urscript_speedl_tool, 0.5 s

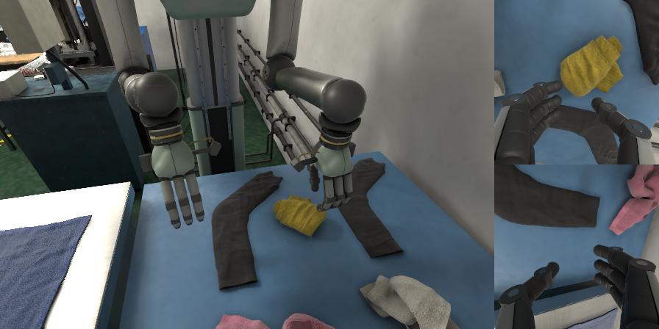R -134 397 353, 14 93 -35, 33 -37 -87, 50, tips 0 -35 145, 23 32 146, 0 33 147, -23 33 146. L 170 432 428, 0 100 -1, -33 1 94, 42, tips 0 31 145, 23 -29 147, 0 -29 147, -23 -29 147. Base. Camera 1378, -1 62 78, 100 2 0

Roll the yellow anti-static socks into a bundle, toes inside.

speedl(in_tool([0.000, 0.000, 0.000, 0.00, 0.00, 0.00]), a=5) # right
rq_move(154) # right
set_thumb([0.000, 0.000, 0.000]) # right
set_index([0.000, 0.000, 0.000]) # right
set_middle([0.000, 0.000, 0.000]) # right
set_ring([0.000, 0.000, 0.000]) # right
speedl(in_tool([-0.004, 0.002, -0.002, 0.03, 0.01, -0.08]), a=5) # left
rq_move(169) # left
set_thumb([0.000, 0.000, 0.000]) # left
set_index([0.000, 0.000, 0.000]) # left
set_middle([0.000, 0.000, 0.000]) # left
set_ring([0.000, 0.000, 0.000]) # left
set_base([0.000, 0.000, 0.000])
